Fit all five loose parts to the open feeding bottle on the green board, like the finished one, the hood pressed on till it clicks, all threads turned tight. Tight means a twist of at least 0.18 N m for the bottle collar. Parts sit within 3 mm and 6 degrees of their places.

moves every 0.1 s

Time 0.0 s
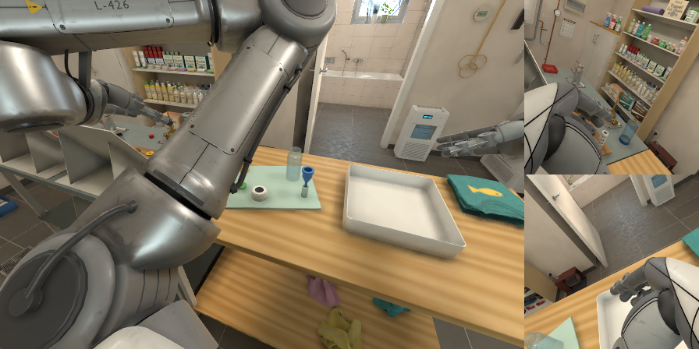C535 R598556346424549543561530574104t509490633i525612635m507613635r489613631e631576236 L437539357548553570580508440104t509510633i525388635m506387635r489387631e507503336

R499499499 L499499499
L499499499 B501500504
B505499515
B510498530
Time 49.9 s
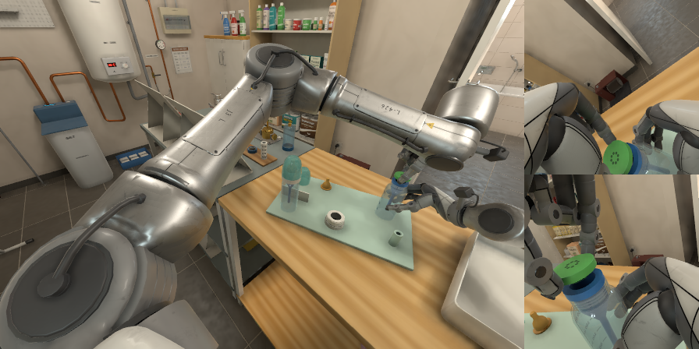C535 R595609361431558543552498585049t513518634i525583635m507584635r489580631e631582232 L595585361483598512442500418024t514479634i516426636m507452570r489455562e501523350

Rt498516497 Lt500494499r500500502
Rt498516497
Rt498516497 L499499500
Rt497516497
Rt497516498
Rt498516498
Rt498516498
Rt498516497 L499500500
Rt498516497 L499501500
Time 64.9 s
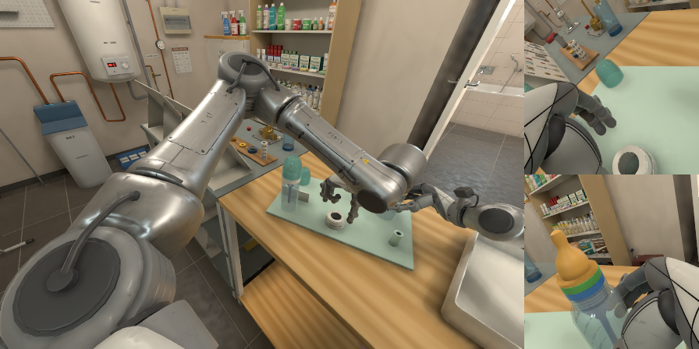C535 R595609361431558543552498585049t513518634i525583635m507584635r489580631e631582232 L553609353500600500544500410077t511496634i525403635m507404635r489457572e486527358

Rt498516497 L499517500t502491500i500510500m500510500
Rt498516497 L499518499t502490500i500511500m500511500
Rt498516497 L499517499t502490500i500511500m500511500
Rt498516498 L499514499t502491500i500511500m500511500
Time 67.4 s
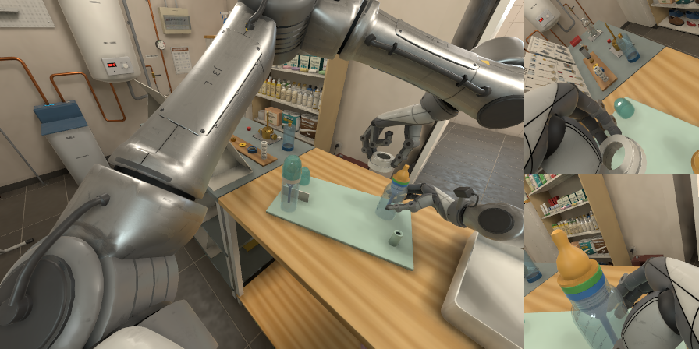C535 R595609361431558543552498585047t513519634i525582635m507583635r489580631e631582232 L576567357500600499559500419042t514480634i526422635m506422635r489453560e501498336

Rt501536490 L552490509501496500500t503465489e556514470
Rt501536490 L551500509501496499500t503465490i497518495e556525472
Rt501536490 L536516506t503465490
Rt501536489 L517528503t503465490
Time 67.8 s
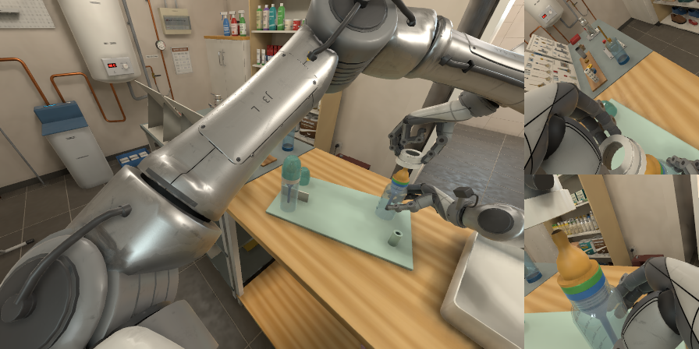C535 R595609361431558543552498585048t513519634i525582635m507583635r489580631e631582232 L594570360499600499563499422042t514480634i526422635m506422635r489453560e521506326

Rt501536490 L504532502t503465489
Rt501536490 L499527501t503465489
Rt501536490 L498516500t503465490
Rt501536490 Lt503465490
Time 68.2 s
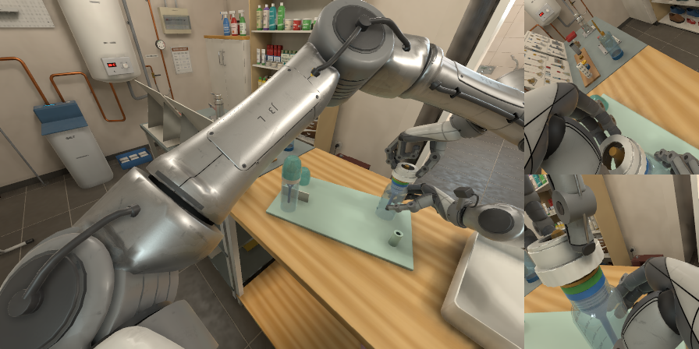C535 R595609360431558543552498585048t513519634i525582635m507583635r489580631e631582231 L595579361500600499562500422042t514480634i526422635m506422635r489453560e523512327

Rt501536490 Lt503465490
Rt501536490 Lt503465489
Rt501536490 L499500500t502465489
Rt501536490 Lt502465490
Rt501536490 Lt502465490
Rt501536490 L498501501t502465490
Rt501536490 L498503501t502465490
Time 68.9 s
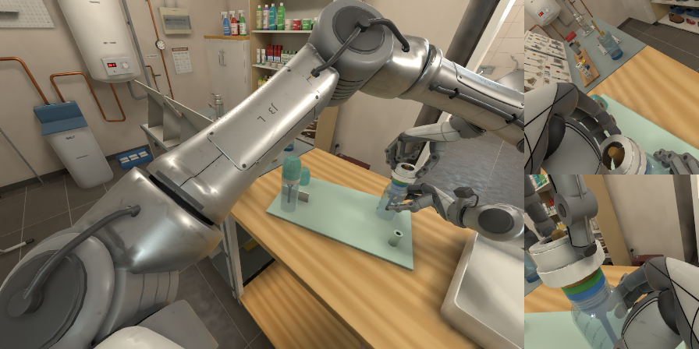C535 R595609361431558543552498585048t513519634i525582635m507583635r489580631e631582232 L595580361500600499562499422042t514480634i526422635m506422635r489453560e523512328

Rt501536490 L499504501t502465490i498519495
Rt501536490 L499504500t502465490
Rt501536490 L499504500t502465489
Rt501536490 L498505500t502465489
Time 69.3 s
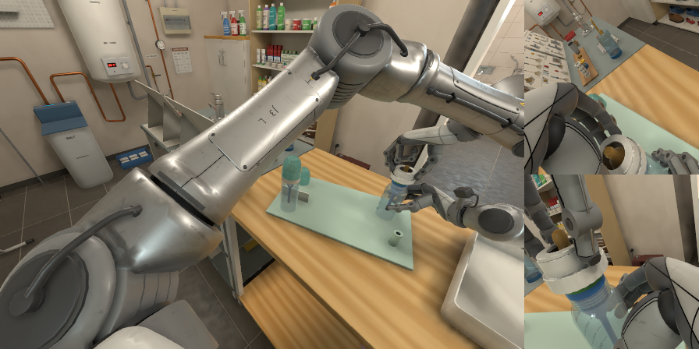C535 R595609361431558543552498585048t513519634i525582635m507583635r489580631e631582232 L595582361500600499562500422042t514480634i526422635m506422635r489453560e524513328

Rt501536490 L498505499t502465490
Rt501536490 L498504499t502465490
Rt501536490 L499504500t502465490
Rt501536490 L499505500t502465490m500517494
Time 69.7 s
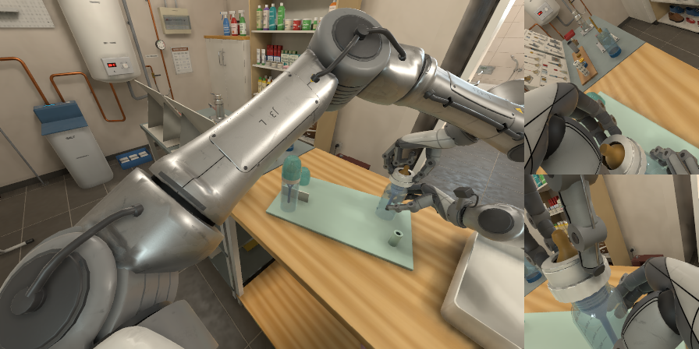C535 R595609361431558543552498585048t513519634i525582635m507583635r489580631e631582232 L595584361500600500562500422042t514480634i526422635m506422635r489453560e524514329

Rt501536490m500487497 L499505500t502465490
Rt501536490 L498505500t502465490
Rt501536490 L498505500t502465489
Rt501536490 L498503499t502465489
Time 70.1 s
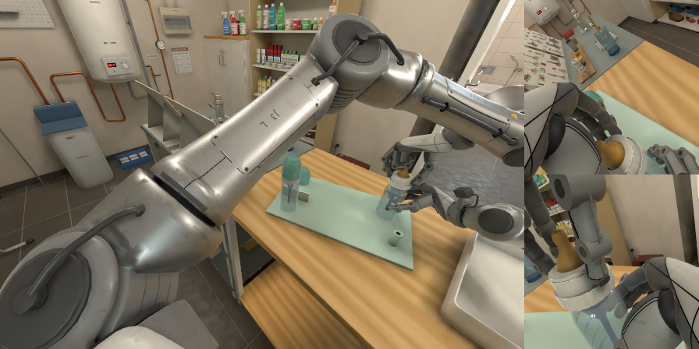C535 R595609361431558543552498585048t513519634i525582635m507583635r489580631e631582232 L595586361500600500562499422042t514480634i526422635m507422635r489453560e524515329

Rt501536490 Lt502465490
Rt501536490 Lt502465490
Rt500536490 L499501500t502465490
Rt500536490 Lt502465490
Rt500536490 L499501500500510500500t502467491i497517496m500516495
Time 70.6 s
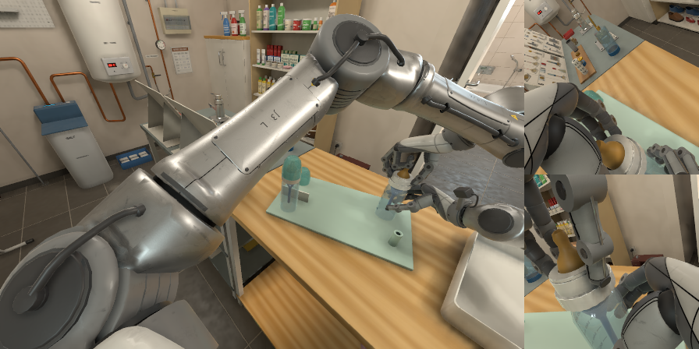C535 R595609361431558543552498585048t513519634i525582635m507583635r489580631e631582232 L595587361500600500561500421042t514480634i526422635m507422635r489453560e524515329

Rt501536490 L499501501500530500500t501469492m500515496e480488512
Rt501536490 L498501501500544500500t501470492i497516496
Rt501537489i498480495 L498501501500548499500t501471493m500514496
Rt501537489 L499502501499549499500t501471493i498515497m500513496e459494527
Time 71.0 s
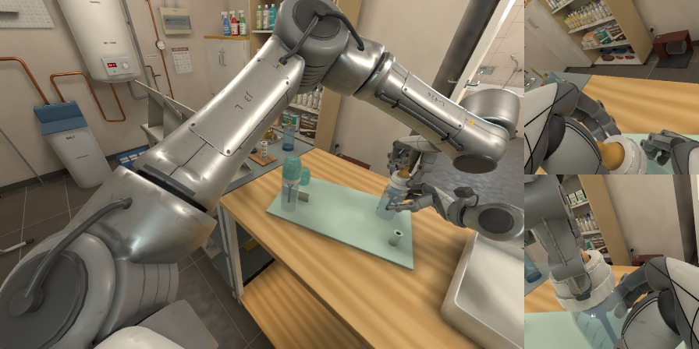C535 R595609361431558543552498585047t513519634i525582635m507583635r489580631e631582232 L595586361500600500504500400043t513481634i525422635m507423635r489453560e512509337

Rt501536490 L499502500499549499500t501471493
Rt500536490 L499501500499550499500t501471493i498514497
Rt501537489 L499502500499549499500t501472493e461510526
Rt500536490 L498502500499549499500t501472493m500512496
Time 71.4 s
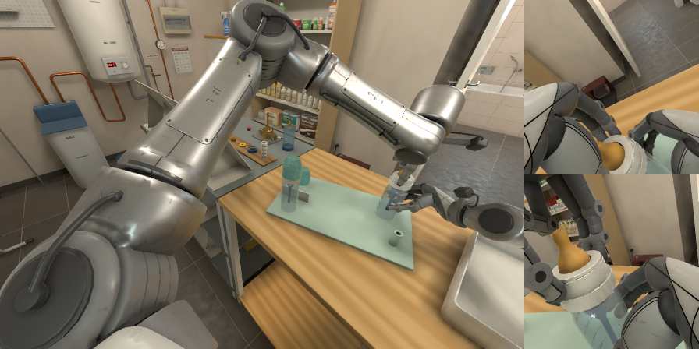C535 R595609361431558543552498585047t513519634i525582635m507583635r489580631e632582232 L596587361499600500437500423043t513481634i525422635m507423635r489453560e495510347

Rt500536490 L499502499499549499500t501472493
Rt500536490 L499502500499548499500t501472493e479514514
Rt500536490 L499502500499544499500t501472493
Rt500536490 L499501500499542499500t501472494
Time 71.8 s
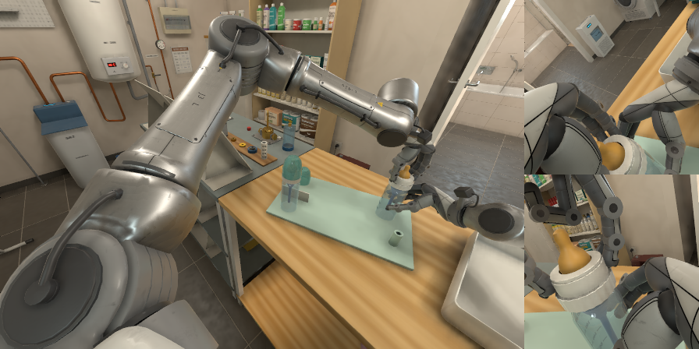C535 R595609361431558543552498585048t513519634i525582635m507583635r489580631e632582232 L596587361500600500402500480043t513481634i525422635m507423635r489453560e485514353

Rt500536490 L500501499499542500500t501472494e498547519
Rt500536490 L499501500500542500500t501472494e506558519
Rt500536490 L498502501499529499500t501471493
Rt500536490 Lt501471493
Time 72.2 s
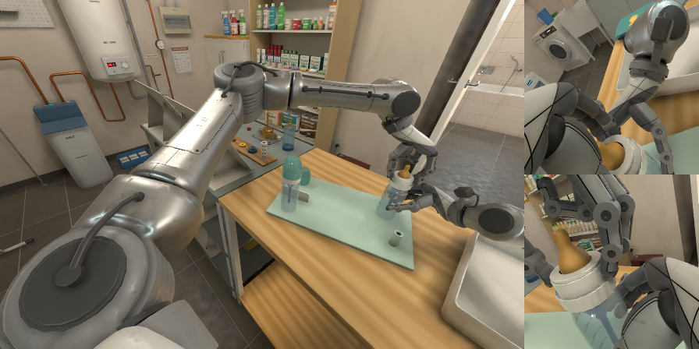C535 R595609360431558543552498585047t513519634i525582635m507583635r489580631e632582231 L596587361501600500404501528043t513481634i525422635m507423635r489453560e485531359

Rt500536490 L499501499t501472493
Rt500536490 Lt501472494
Rt500537490 L499499499t501472494
Rt500536490 Lt501472494
Rt500536490 Lt501472493
Rt500536490r501496500 Lt501472493
Rt500536490 Lt501474494i499513497m500511497
Rt500536490 L499500500500499500500t500488498i499506499m500505499
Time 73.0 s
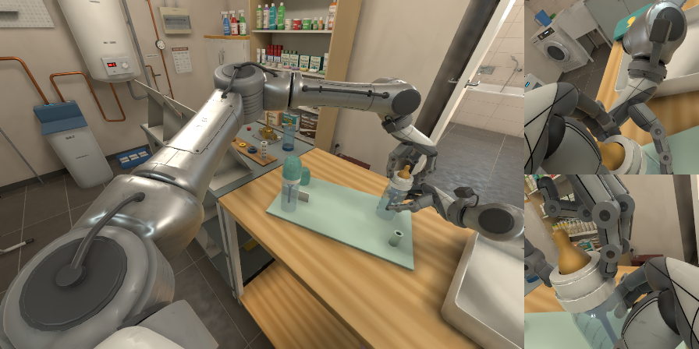C535 R595609360431558543552498585048t513519634i525582635m507583635r489580631e631582231 L596587360500600500404500528043t513481634i525422635m507422635r489453560e485531359

Rt500536490 L499501500500496500500t500501500i499500500m500501500
Rt500537490 L499501500500492500500i499499500m500499500
Rt500537489r500495499 L499501500500489500500
Rt500536490 L499501500500479501500t500501500i500499500m500499500e499479494
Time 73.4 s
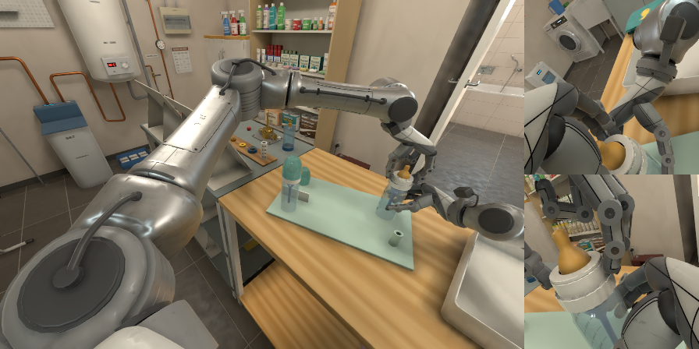C535 R595609360431558543552498585048t513519634i525582635m507583635r489580631e631582231 L596587361500600499401500514047t513484634i525421635m507421635r489453560e484529359

Rt500536490 L499501500501466501500t500501500i500498500m500498500
Rt500537490 L499499499501457500500t499505500i500493500m500493500r500501502
Rt501536490 L499499499500454500500i500490500m500491500r500502505
Rt501536490 L499500500501452500500t500502500i500492500m500494500r500501506
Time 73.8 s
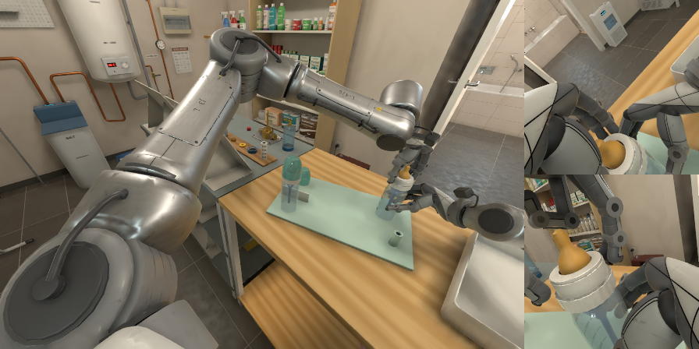C535 R595609361431558543552498585048t513519634i525582635m507583635r489580631e631583232 L595587361499600499412499453059t512488634i525412636m507413635r489455563e484518355

Rt501536490 L499500500501450500500i500497500r500501506e528490486
Rt501536490 L500499499501448500500i500501500r500501505
Rt501537490 L499499498501447500500t500499500m499500500r500502504e544492477
Rt501536490 L499499499502447501500r500501503
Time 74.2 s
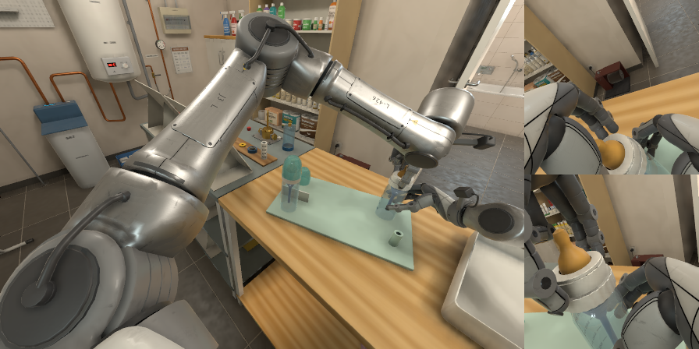C535 R595609361431558543552498585048t513519634i525582635m507583635r489580631e631582232 L595587361501600498469499405059t512487634i525412636m507412635r489456570e497513348

Rt501536490 L499498499502447502500
Rt501536490 L499499498501447502500e551506469
Rt501536490 L498499498501447501500e551507465
Rt501537490 L498498498501447501500
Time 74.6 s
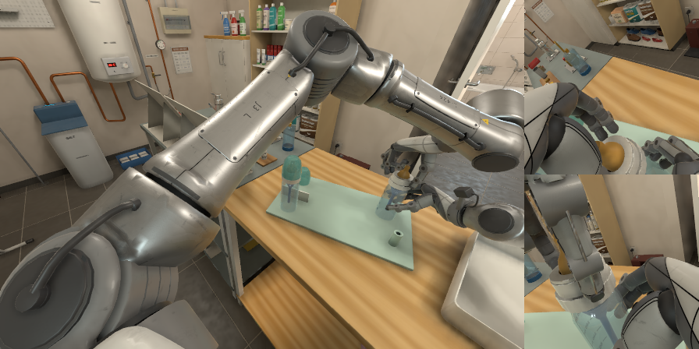C535 R595609361431558543552498585048t513519634i525582635m507583635r489580631e631582232 L595587362501600500546499411059t512487634i525412636m506412635r489456571e516514336

Rt501537490 L498499498500447502500e550525465
Rt501536490 L499500497500452502500e548526461
Rt501536490 L499499496500471501500
Rt501537490
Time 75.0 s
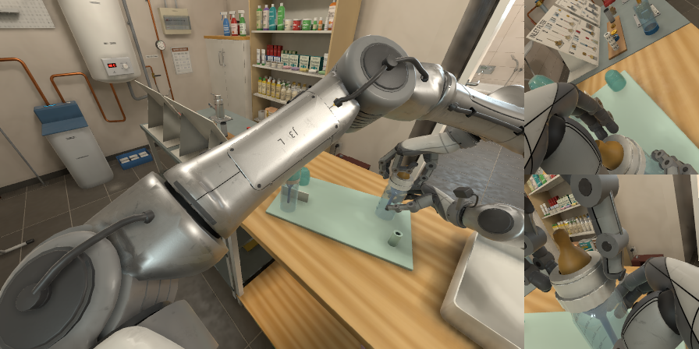C535 R595609361431558543552498585048t513519634i525582635m507583635r489580631e631582232 L595587361501600500586499448059t512487634i525412636m506412635r489456571e531521324

Rt501537490
Rt501537490 L498500500
Rt501537490
Rt501537490 Lt500498500i500502500m500502500
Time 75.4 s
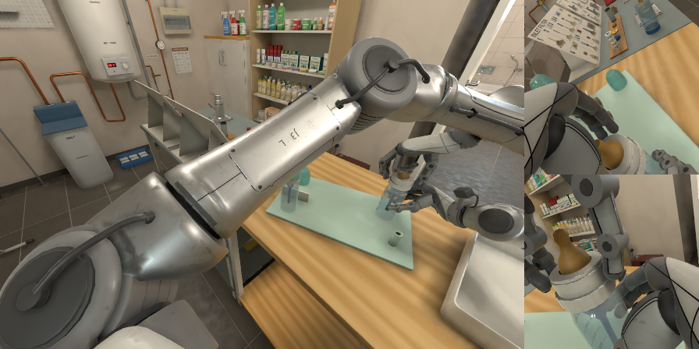C535 R595609361431558543552498585048t513519634i525582635m507583635r489580631e631582232 L595587361500600500585500448059t512487634i525412636m506412635r489456571e532522323

Rt501537490 L498498500500503500500t501494500i500505500m500506500
Rt501537490 L498498500500506500500t501491500i500509500m500509500
Rt501537490 L499498500500509500500t502489500i500511500m500511500e498496499
Rt501537490 L499499500500515500500t500501500i500505500m500505500
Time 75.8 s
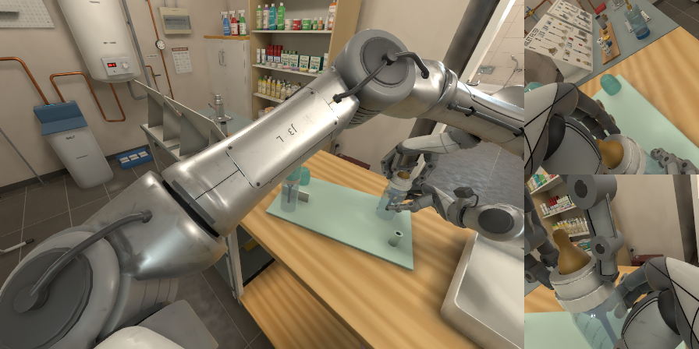C535 R595609361431558543552498585048t513519634i525582635m507583635r489580631e631582232 L595587361500600500579500439045t513481634i525420636m506420636r489456571e531519323

Rt501537490 L499499501500530500500t500499500i500501500m500501500
Rt501537490 L499499501500545499500t501487498i500504499m500505498r500500499
Rt501537490 L498499500500551499500t502475495i499510498m500509497r500500497e460475524
Rt501537490 L498499499500553499500t503471493i499513497m500512496
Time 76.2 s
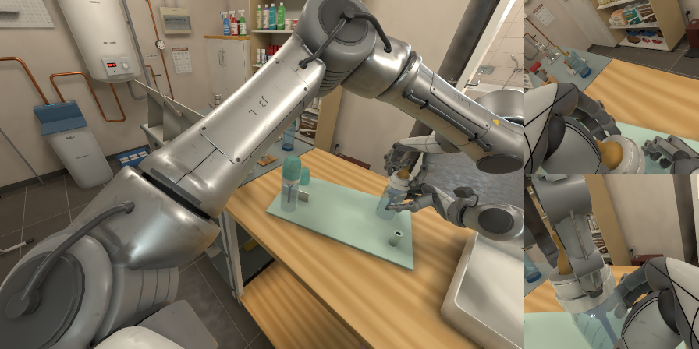C535 R595609361431558543552498585048t513519634i525582635m507583635r489580631e631582232 L595587361499600500526500404044t513481634i525422635m506420636r489456569e519509331

Rt501537489 L499499499499553499500t502472493m500513495r500500497
Rt501537489 L499499500499553499500t502471493i499514497m500516495r500500497e455496530
Rt501537490 L499499500499553499500t502472493
Rt501537490r500496500 L498499500499553499500t502472493r500499497e457509528
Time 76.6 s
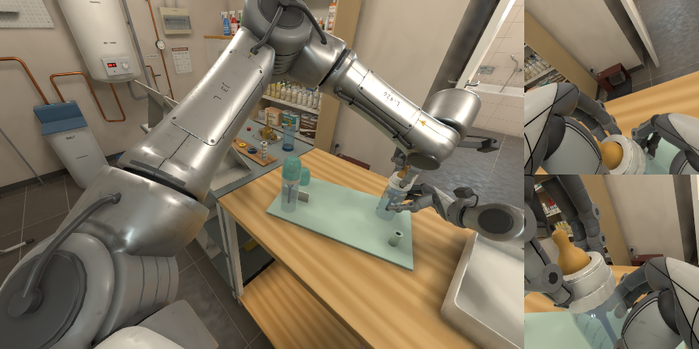C535 R595609361431558543552498585048t513519634i525582635m507583635r489580631e631582232 L596587361499600501450500413043t514480634i526422635m507420636r489456566e500506342

Rt501537490 L498499500498552499500t503471493r500499497
Rt501537490 L499499500498551499500t503471493e468515521
Rt501537490 L499499500498547498500t503471493r500499497
Rt501537490r500495499 L499499500499543499500t503471493
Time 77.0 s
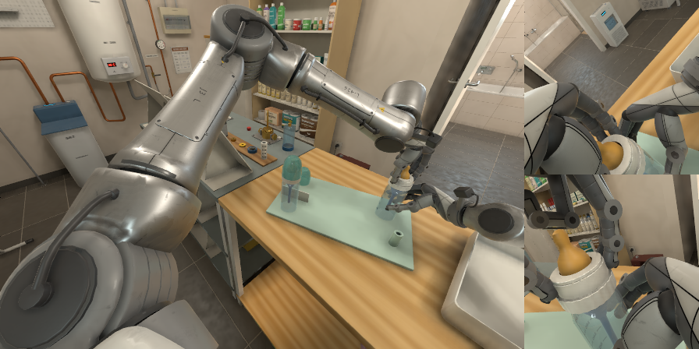C535 R595609360431558543552498585048t513519634i525582635m507583635r489580631e632582231 L596587360499600501405500468043t514480634i526422635m507420636r489455562e486511351

Rt501537490i498480496 L499499500499541499500t503471493r500499498e494530516
Rt501537490 L500499499499542499500t503471493r500499499e498551522
Rt501537490 L499499499499540500500t503471493e504561520
Rt501537489 L498499500498525500500t503471493
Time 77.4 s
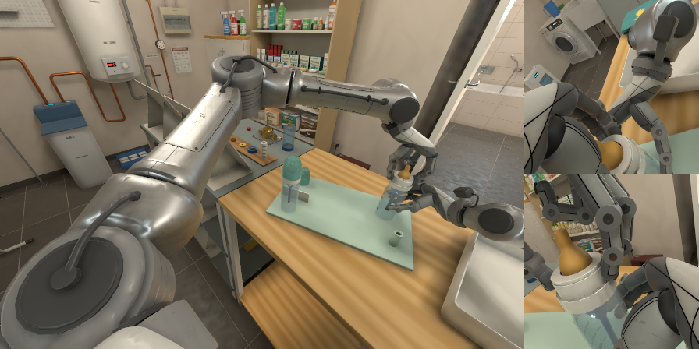C535 R595609360431558543552498585048t513519634i525582635m507583635r489579631e632582231 L596587360500600501403500525043t513480634i526422635m507420636r489454561e484528358

Rt501537489 L499499500498509500500t503471493
Rt501537489 Lt503471493
Rt501537489 Lt503471493
Rt501537489 Lt502478495i498510498m500512496
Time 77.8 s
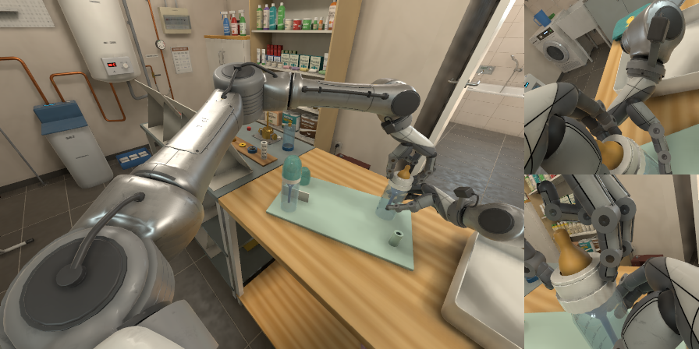C535 R595609361431558543552498585047t513519634i525582635m507583635r489579631e631582231 L595587360500600500404500528043t513480634i526422635m507420636r489453561e485531359

Rt501537489 L499499499500498500500t501493499i499503499m500504499
Rt501537489 L499499499500495500500t500501500i500499500m500499500
Rt501537489 L500499499500491500500
Rt501537489 L500499500500486500500i500499500m500499500
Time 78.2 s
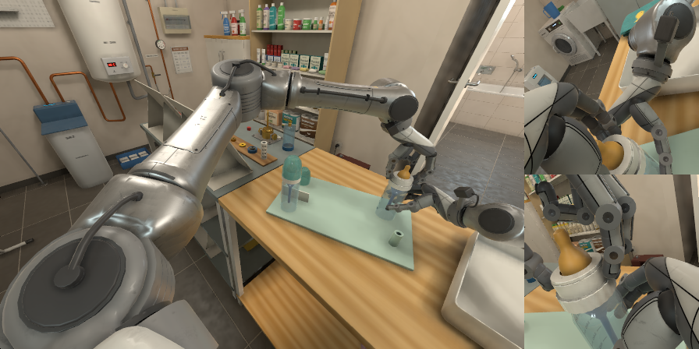C535 R595609360431558543552498585047t513519634i525582635m507583635r489579631e631582231 L596587360500600500402500518047t513483634i526421636m507419636r489453561e484530359

Rt501537489r501496499 L499499500500473500500t500501500m500499500
Rt501537489 L499499500500461501500t500502500i500497500m500496500
Rt501537489 L499499499501455500500t499505500i500492500m500494500r500501503
Rt501537489 L500500499501451500500i499491500m500494500r500501506
